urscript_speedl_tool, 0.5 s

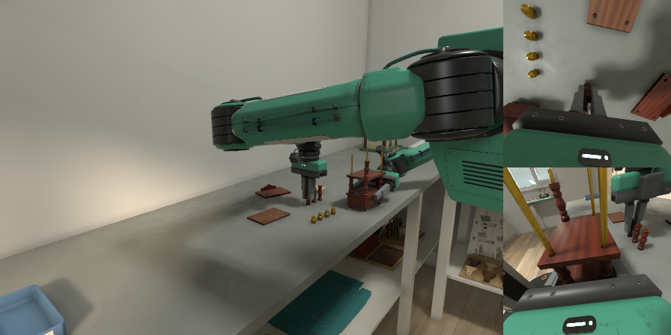R 354 328 986, -72 26 -64, -66 -1 75, 72. L 176 340 1007, 0 100 0, -66 0 75, 13. Base. Camera 371, -1 23 97, 100 3 0

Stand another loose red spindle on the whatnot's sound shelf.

speedl(in_tool([0.000, 0.000, 0.000, 0.00, 0.00, 0.00]), a=5) # right
rq_move(112) # right
speedl(in_tool([0.000, -0.001, -0.123, 0.00, 0.00, 0.00]), a=5) # left
rq_move(255) # left
set_base([0.000, 0.000, 0.000])
